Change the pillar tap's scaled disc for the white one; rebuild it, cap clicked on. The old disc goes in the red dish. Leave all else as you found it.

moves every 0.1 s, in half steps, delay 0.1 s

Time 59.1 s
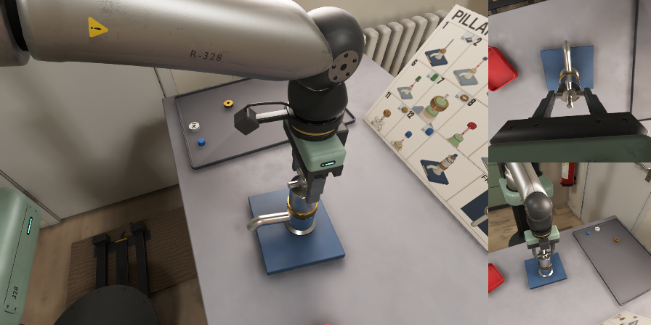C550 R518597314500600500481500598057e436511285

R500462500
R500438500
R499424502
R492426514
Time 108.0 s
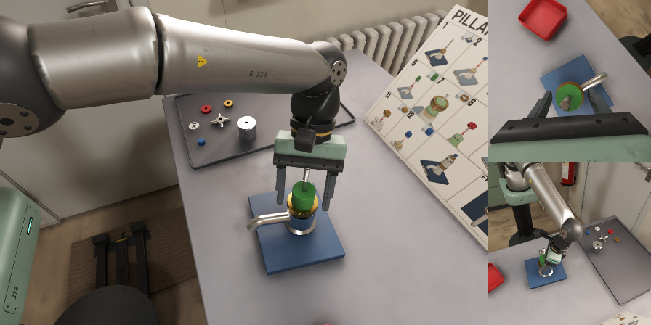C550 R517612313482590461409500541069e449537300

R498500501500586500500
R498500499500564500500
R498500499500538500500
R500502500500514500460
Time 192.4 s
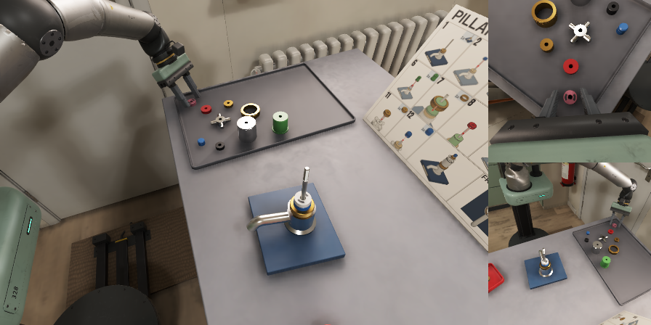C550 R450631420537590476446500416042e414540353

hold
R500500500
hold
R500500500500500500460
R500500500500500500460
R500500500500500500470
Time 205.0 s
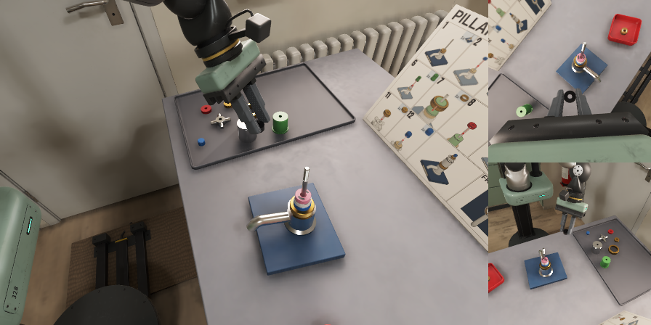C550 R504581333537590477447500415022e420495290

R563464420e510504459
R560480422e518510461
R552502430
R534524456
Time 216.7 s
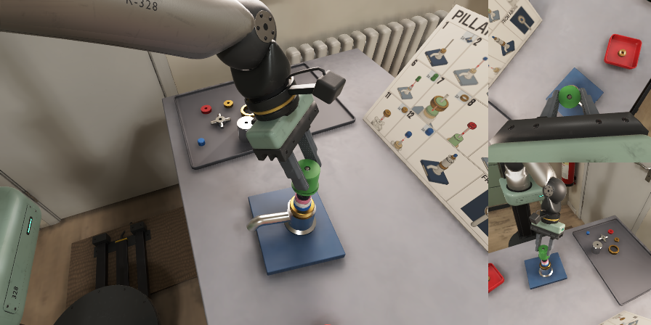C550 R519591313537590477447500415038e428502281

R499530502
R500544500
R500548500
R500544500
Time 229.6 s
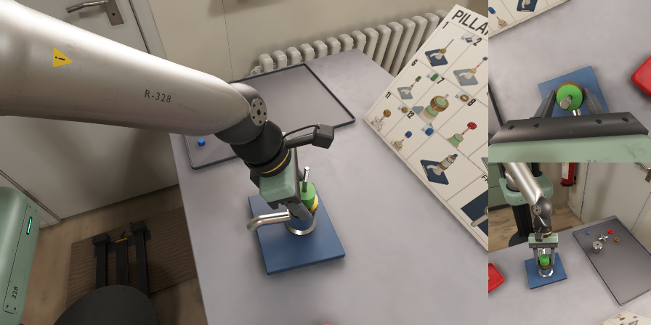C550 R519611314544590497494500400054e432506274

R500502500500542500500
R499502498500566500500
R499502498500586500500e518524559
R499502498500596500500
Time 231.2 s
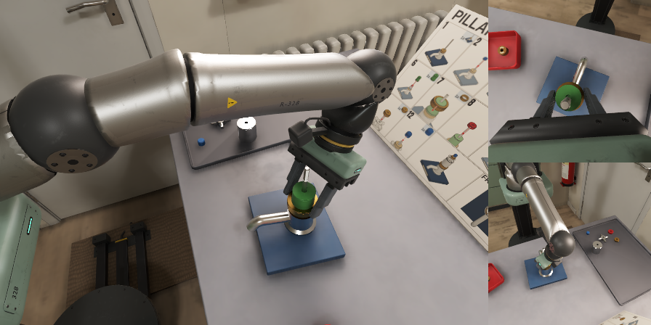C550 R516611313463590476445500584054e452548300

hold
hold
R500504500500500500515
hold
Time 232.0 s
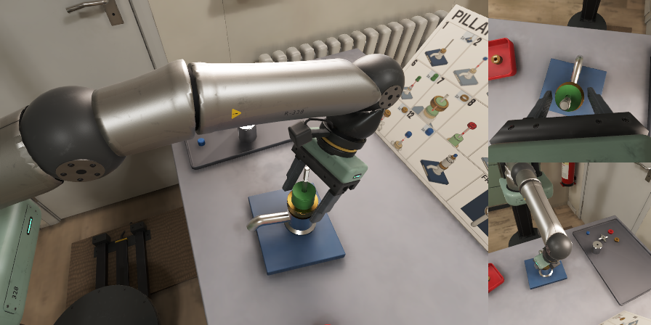C550 R516612313463590477448500585069e453548300

R502498499500456500500
R502498499500428500500e482444503
R503498497500408500500
R502498499500400500500
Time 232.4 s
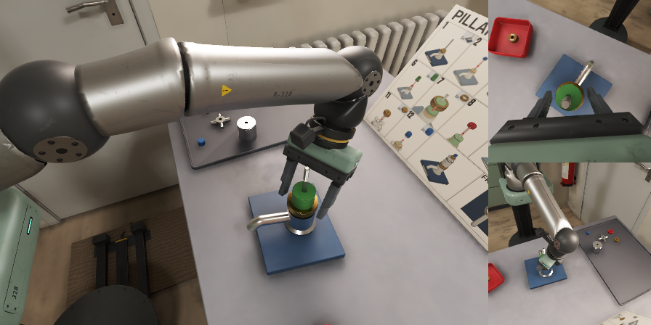C550 R517611313478590462413500549069e449537301

R504498499500398500500
R504498499501398498500
R504500499501398498500
R504500501500398500500
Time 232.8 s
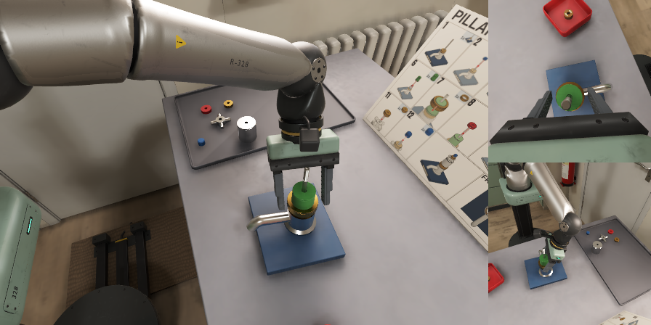C550 R518611313512590458404500473069e440519297

R503500503500398500500e467442449
R503500503500398500500
R503500503502398501500
R503500505502398501500
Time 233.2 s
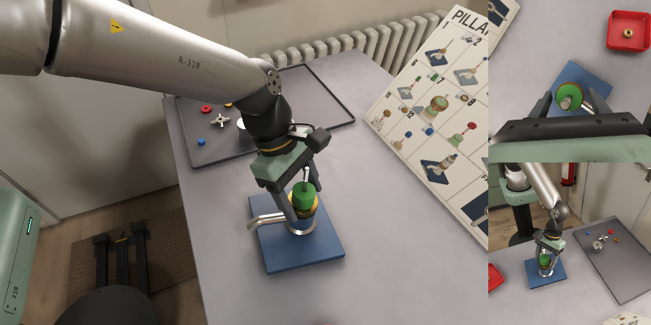C550 R519611313538590478451500413069e434508285

R501500504500398500500
R501500504500402500500
R501500502502408501500
R502500501502422501500
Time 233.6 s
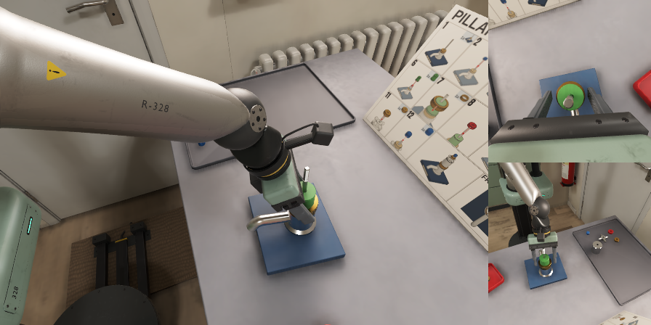C550 R518611315543590510524499403069e433508265

R502500501502440501500
R501500502502464501500
R501500498502488501460
R500500500500498500460
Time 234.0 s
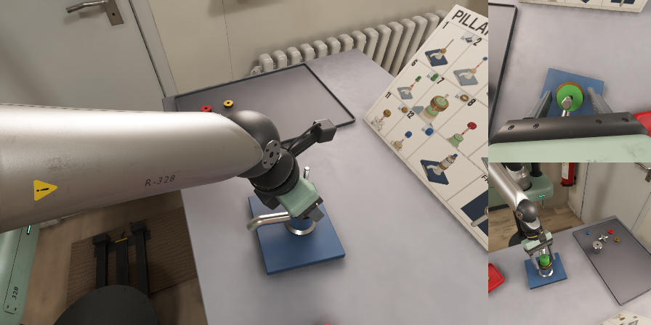C550 R519611315538590522551500414054e434514253

R500502500500500500460
R500502500500500500490
R500502500500502500490
R500502500499520502490
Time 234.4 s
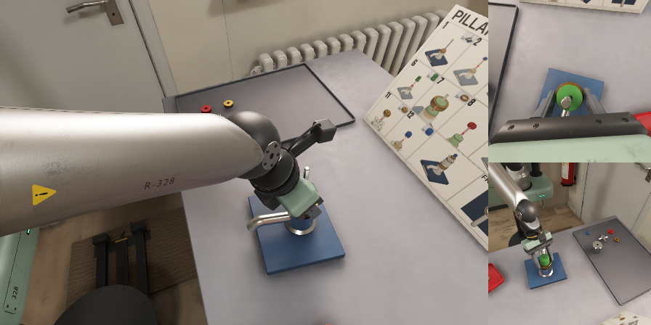C550 R519611315538590522551500414054e434514253

R500504500499542502500e494472555
R501504498499566502500
R501504496500588500500
R501504496500600500500
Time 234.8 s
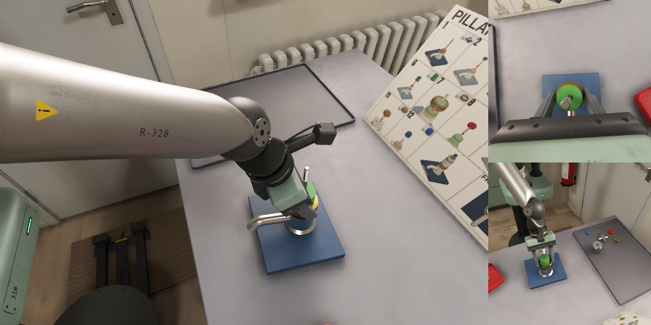C550 R519611314544590502506500400054e432506271

R499504496500606500500
R499502496500610500500e520524581
R497502497500610500500
R497502497500610500500
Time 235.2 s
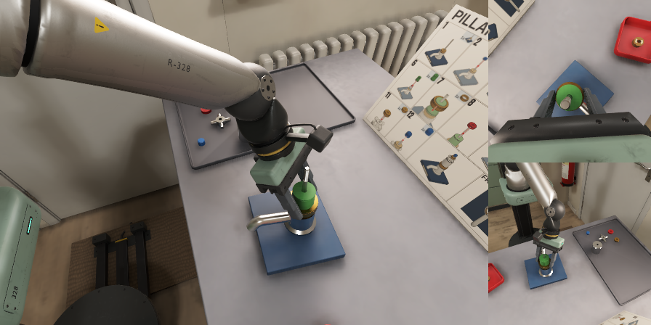C550 R518611313532590470431500427054e435510289

R497502497500610500500
R496502499500610500500
R496502499500608500500
R496502501500608500500
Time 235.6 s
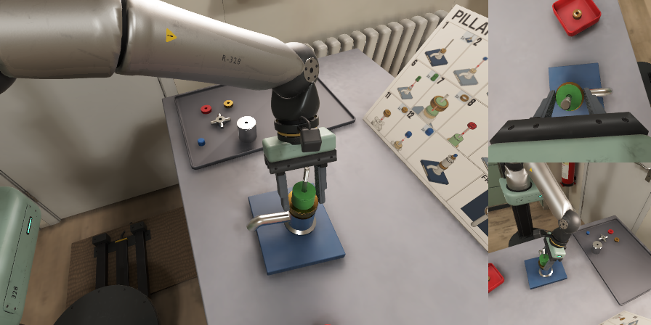C550 R518611313499590456400500502054e443525300

R496502501500610500500
R497502503500596500500
R497502503500572500500
R499502502500544500500
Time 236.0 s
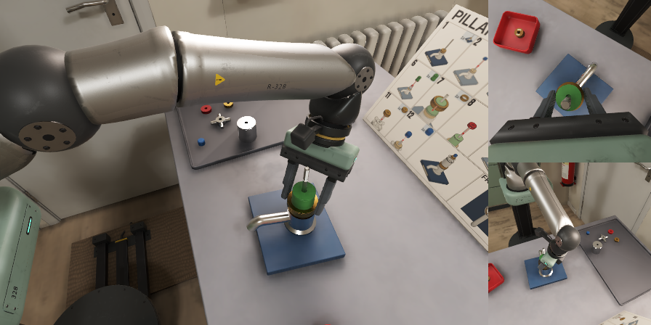C550 R517611313471590467425500566054e450541301

R499502502500518500500
hold
hold
R499502502500502500515
hold
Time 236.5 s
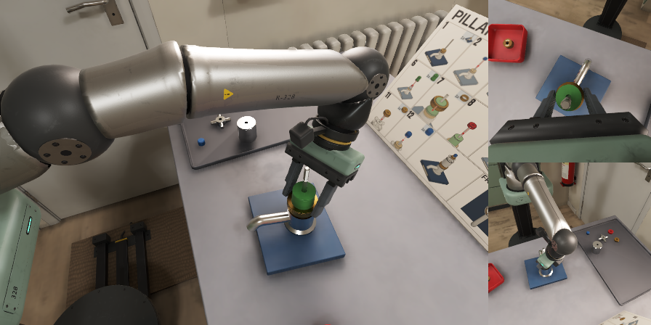C550 R517611313468590469430500571054e451543301

hold
hold
R501500498500494500500
R502500499500474500500
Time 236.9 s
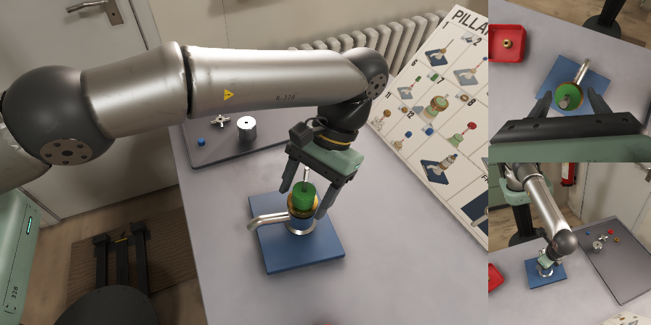C550 R517611313468590469430500571069e451543301

R502500499500450500500
R502500499500422500500e474434497
R505498497501402498500
R504498499501394498500
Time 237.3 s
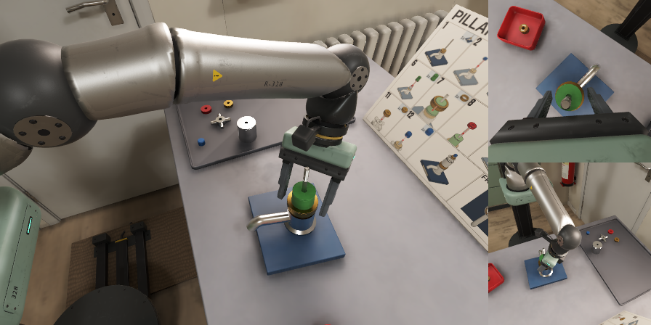C550 R517612313485590459405500532069e446530301

R504498501500392500500
R504500501500392500500e462426460
R503500503500392500500
R503498503500392500500
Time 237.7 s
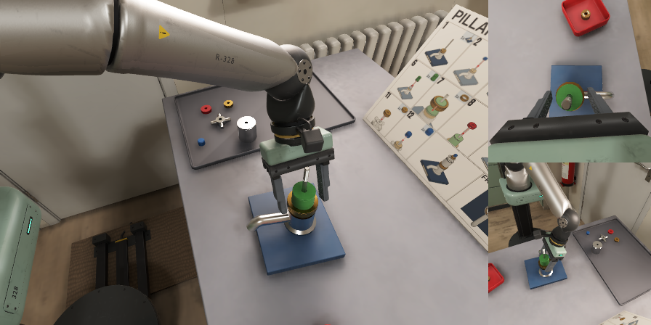C550 R518612313521590461412500452069e437513293

R503498505502392501500
R503500503502392501500
R503502503502394501500
R501502504502398501500
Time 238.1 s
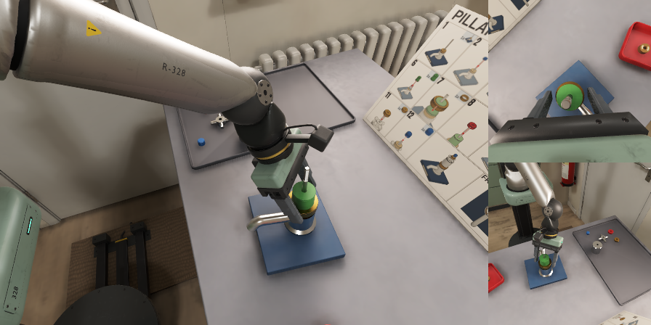C550 R519611314542590489476499403069e432506278

R499502504502402501500e508526381
R501500502502418501500
R504498499502440499500
R502500501502466501500
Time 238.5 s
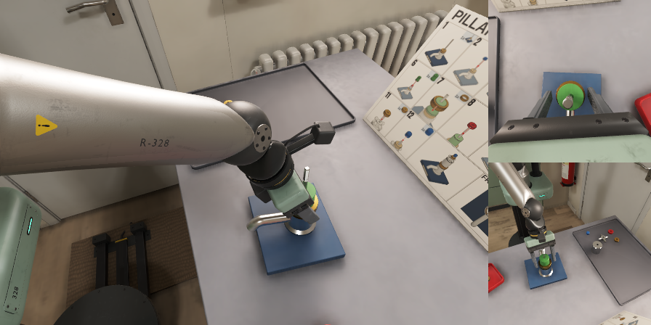C550 R519611315540590518542500409069e434512256

R500502500502488501460
R500500500500498500460
R500500500500500500460
R500500500500502500490
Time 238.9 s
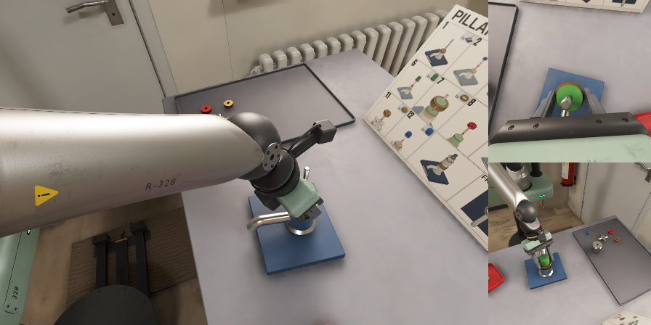C550 R519611315538590522551500414053e434514253

R500500500500504500490
R500502500500520500490
R501502498500544500500
R501502498499570502500
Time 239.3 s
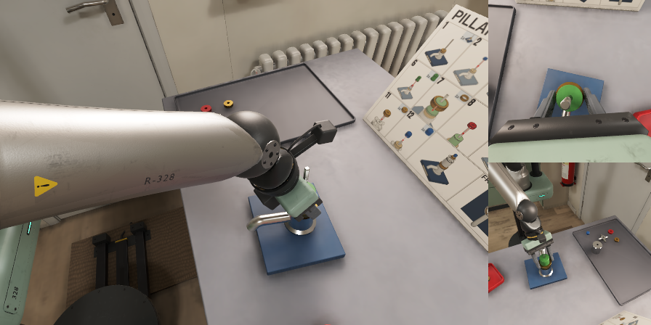C550 R519611314540590518541500409053e433510260

R501502496499590502500e491466610
R499502496500600500500
R499502496500606500500
R499502496500610500500
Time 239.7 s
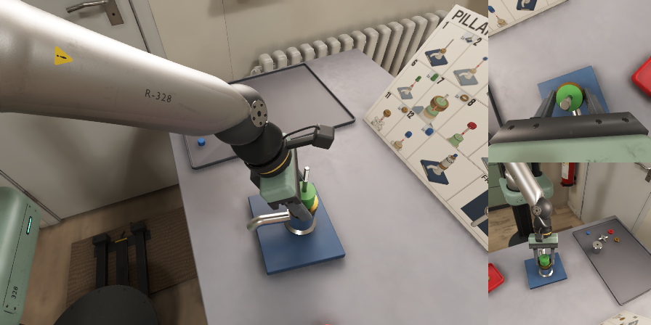C550 R519611314542590489475500403053e433506283

R497502497500610500500
R497502497500610500500
R497502497500610500500e538566547
R496502499500610500500
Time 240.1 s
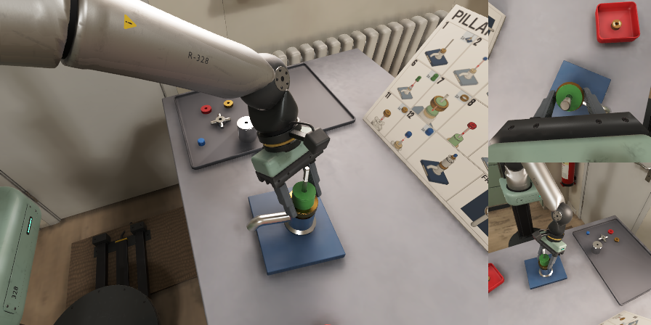C550 R518612313520590461411500454053e439517296

R496502499500610500500
R496502501500608500500
R496502501500608500500
R497502503500592500500
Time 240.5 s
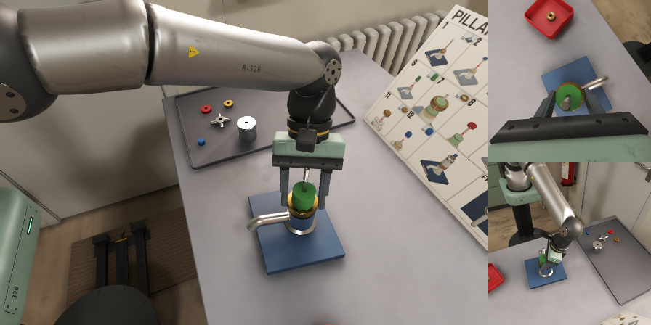C550 R517612313485590459406500534053e448535302

R497500503500570500500
R499500502500542500500
R499500502500516500500
hold
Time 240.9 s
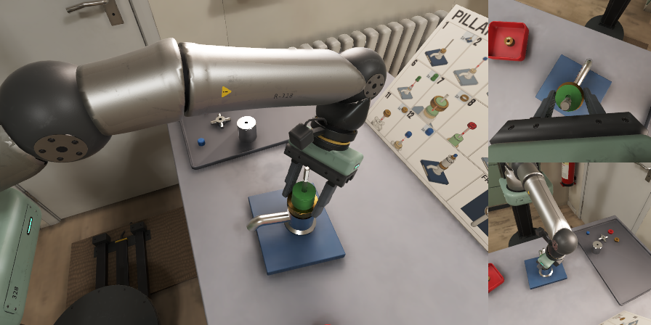C550 R517612313469590470430500571053e451543301

hold
R499500502500500500515
hold
hold
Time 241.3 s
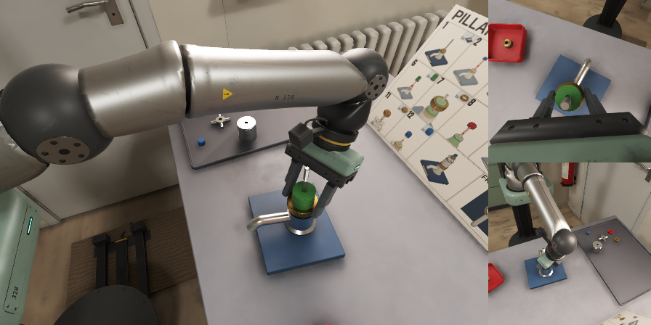C550 R516612313469590470430500571068e451543301

hold
R501502498500494500500
R502500499500472500500
R502500499500448500500
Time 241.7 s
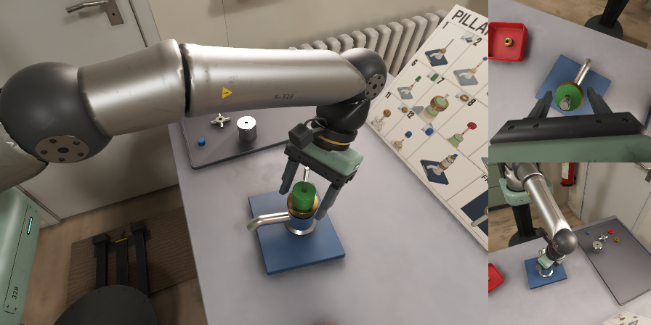C550 R517612313472590467424500565068e450541302

R502498499500420500500
R505498497500400500500e465416490
R504498499498392499500
R504500499501392498500
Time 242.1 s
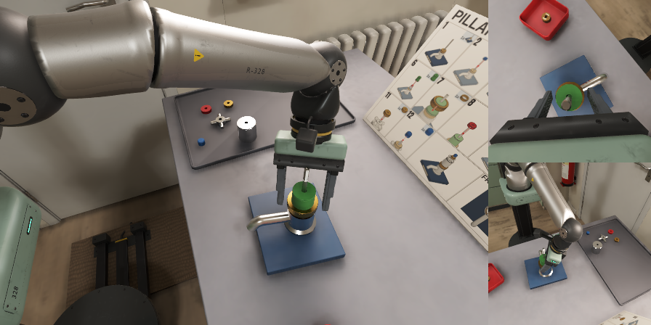C550 R518612312500590456400500500068e443525300

R504500501500392500500
R504498501500392500500
R505500506500392500500e467444440
R503500505502392501500
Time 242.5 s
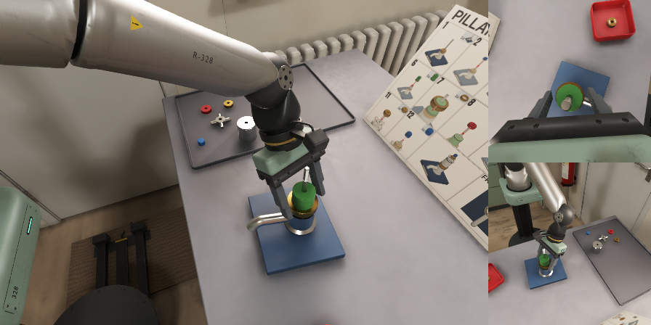C550 R519612313532590470433499426068e435510291

R501500504502392501500
R501500504502394501500
R501500504502398501500
R501502502502404501500
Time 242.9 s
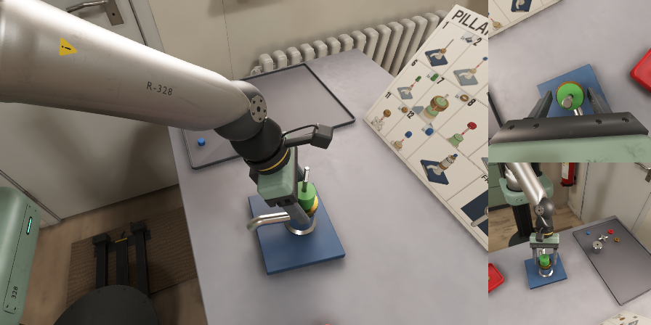C550 R518612314543590503508499400068e432506272

R502500501502420501500
R502500501502442501500
R502500501502468499500
R502500501502490501460
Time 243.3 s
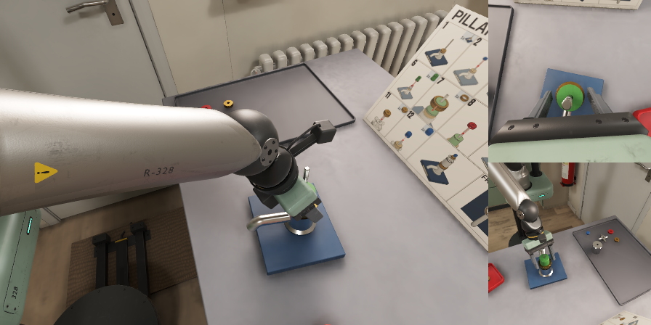C550 R519612315538590522551500414068e434513254

R500500500500500500460
R501502498500502500460
R500502500500500500490
R500502500500504500490
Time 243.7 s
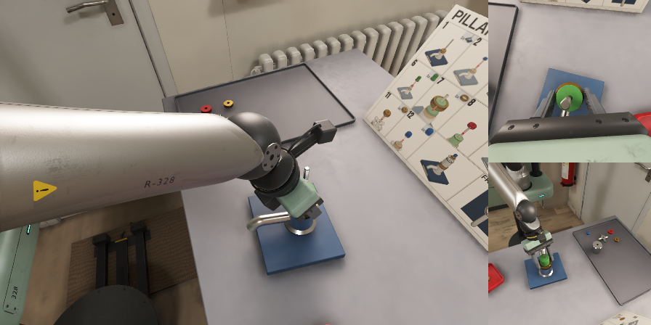C550 R519611315538590522551500414054e434513254

R500502500499524502490
R501504498499548502500
R501504498499572502500
R499504496500590500500e491472610
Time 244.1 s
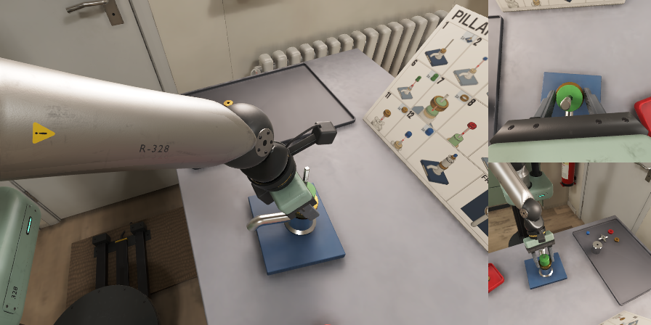C550 R519611314543590509520500402054e432507268

R499504496500602500500
R499504496500606500500
R497504495500610500500
R497502497500610500500
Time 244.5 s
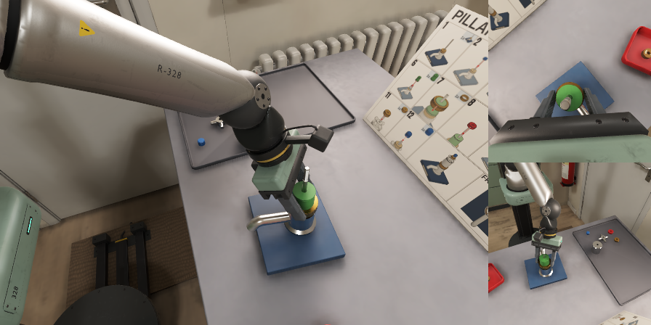C550 R519611313537590475444500417054e433508288

R497502497500610500500
R496502499500610500500
R496502499500610500500
R496502501500610500500
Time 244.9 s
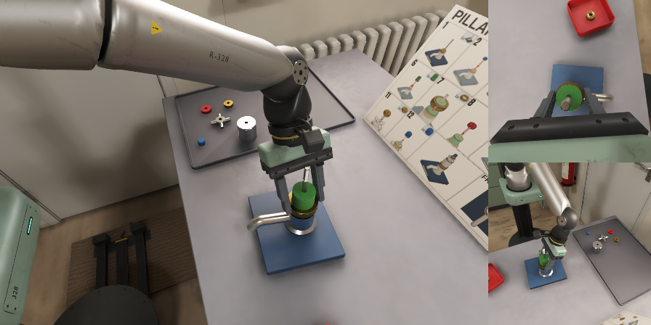C550 R518611312506590457401500485054e441521300

R496502501500610500500
R495502503500606500500
R497502503500590500500
R499502504500566500500
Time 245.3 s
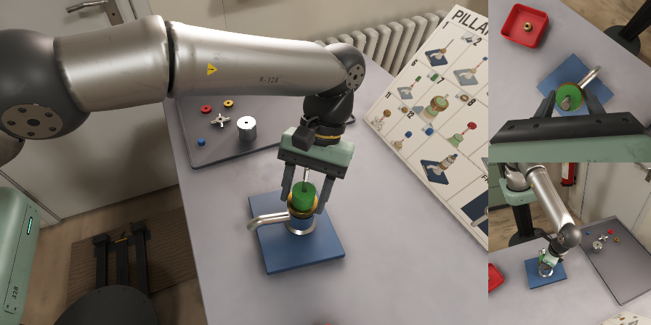C550 R517611313474590465419500559054e449539303

R499502502500538500500
R499502502500516500500
hold
hold
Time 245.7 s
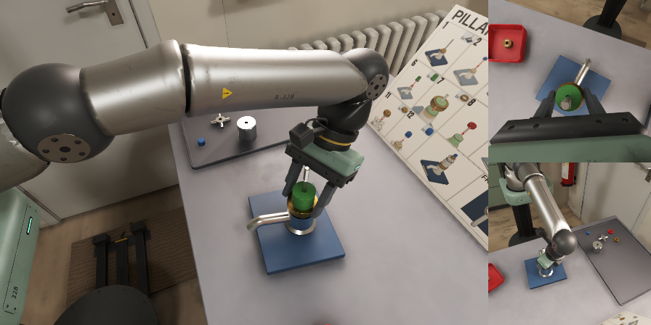C550 R517611313468590470430500572054e451543302

R501502502500500500515
hold
R500502500
hold
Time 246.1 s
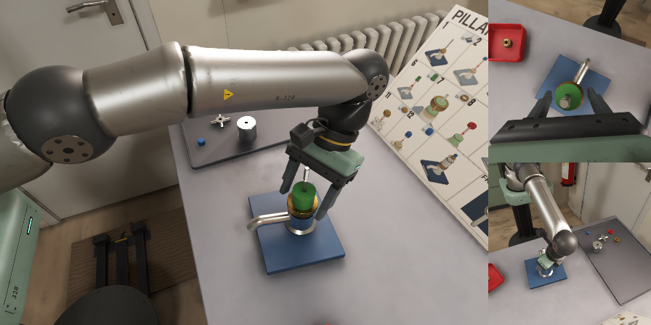C550 R517612313468590470430500572069e451544302

R500500500500492500500
R501500498500470500500
R502498499501444498500e484450499
R504498499501416498500
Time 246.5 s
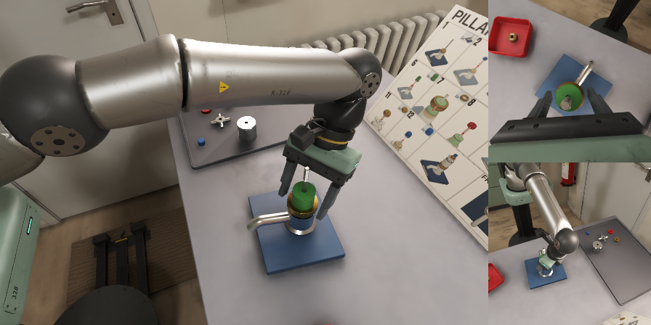C550 R517612313476590463416500554069e449538302

R505498497500398500500
R504498499500392500500
R504500501500392500500
R504498501500394500500
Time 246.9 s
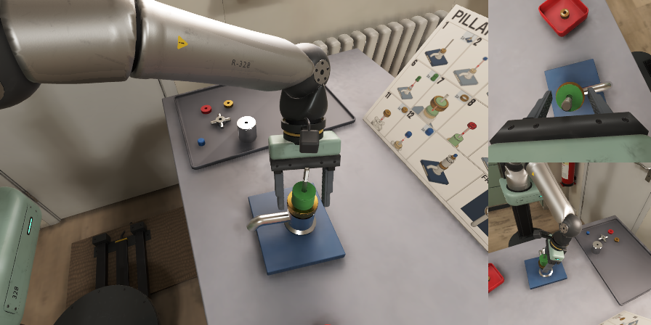C550 R518612313510590457403500477069e440520299

R504498501500392500500
R503500503501392498500e468442439
R503500505502392499500
R503500505502392501500
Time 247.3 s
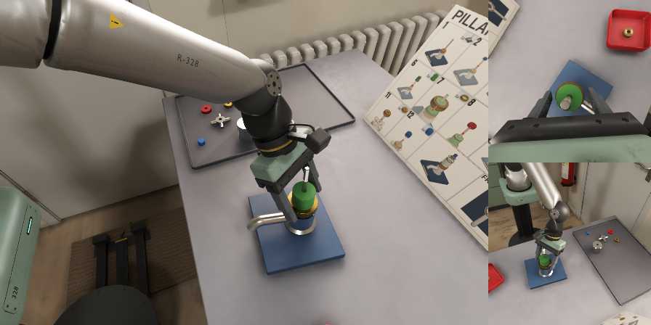C550 R519612313538590479451500413069e433507287

R501500504500394500500
R501502504500398500500
R501502502502406501500
R502500501502424501500
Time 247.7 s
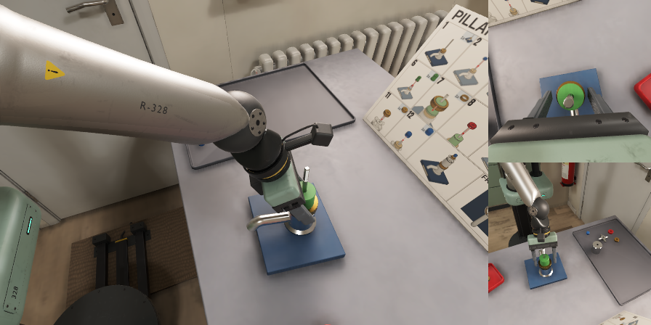C550 R518612315542590511527499404069e433507266

R502498501502444501500
R502500501502470501500
R502502499502492501460
R500500500502500501460
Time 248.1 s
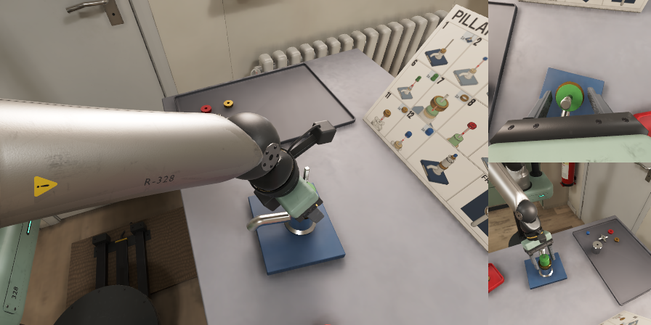C550 R519612315538590522551500414060e434513254

R500500500500500500460
R500500500500500500490
R500500500502506501490
R500502500499526502490
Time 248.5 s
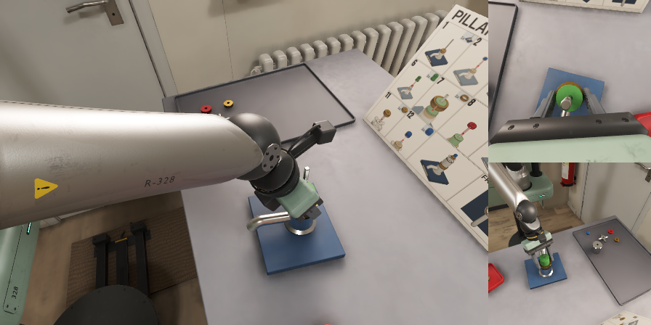C550 R519612315538590522550500413054e434513255

R501502498499550502500
R501502498500574500500
R501502496500592500500
R499502496500602500500e499494604
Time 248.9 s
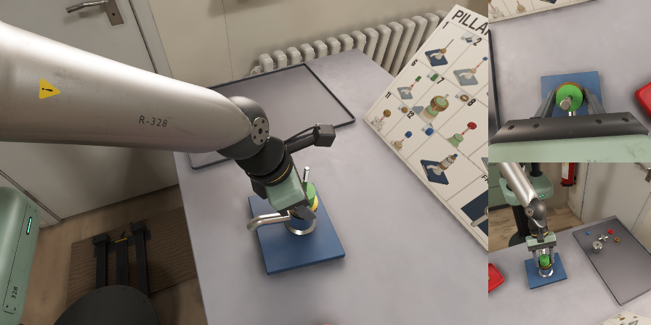C550 R519612314544590500500500400054e432505276

R499502496500608500500
R497502495502610501500
R497502497500610500500
R497502497500608500500
